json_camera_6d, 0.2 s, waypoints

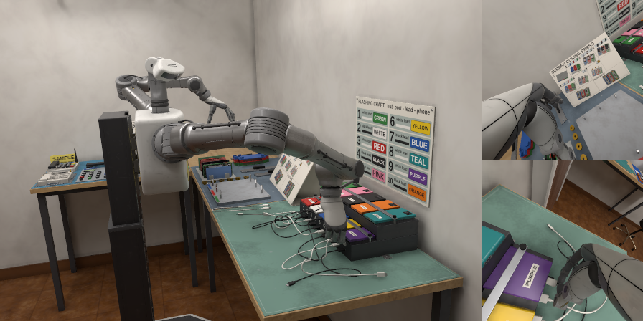R 303 252 1283, 5 78 63, 2 63 -78, 0, tips 18 39 122, 22 54 124, 7 48 68, -11 47 60. L -104 -182 2001, 5 97 24, -97 11 -22, 104, tips 9 10 133, 25 -112 135, 6 -113 135, -11 -113 131. Base. Camera 633, -5 -97 -24
{"right": {"position": [0.303, 0.252, 1.283], "rotation": [0.999, -0.048, -0.013, 0.020, 0.627, -0.779], "gripper": 0.000, "thumb": [0.018, 0.039, 0.122], "index": [0.022, 0.054, 0.124], "middle": [0.007, 0.048, 0.068], "ring": [-0.011, 0.047, 0.060]}, "left": {"position": [-0.104, -0.182, 2.001], "rotation": [0.240, 0.223, -0.945, -0.969, 0.106, -0.221], "gripper": 0.104, "thumb": [0.009, 0.010, 0.133], "index": [0.025, -0.112, 0.135], "middle": [0.006, -0.113, 0.135], "ring": [-0.011, -0.113, 0.131]}, "base": [0.000, 0.000, 0.000]}

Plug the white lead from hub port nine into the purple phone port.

{"right": {"position": [0.304, 0.252, 1.284], "rotation": [0.999, -0.048, -0.013, 0.020, 0.627, -0.779], "gripper": 0.000, "thumb": [0.018, 0.037, 0.122], "index": [0.023, 0.056, 0.124], "middle": [0.007, 0.048, 0.069], "ring": [-0.011, 0.047, 0.060]}, "left": {"position": [-0.104, -0.182, 2.001], "rotation": [0.240, 0.223, -0.945, -0.970, 0.105, -0.221], "gripper": 0.104, "thumb": [0.009, 0.010, 0.133], "index": [0.025, -0.112, 0.135], "middle": [0.006, -0.113, 0.135], "ring": [-0.011, -0.113, 0.131]}, "base": [0.000, 0.000, 0.000]}
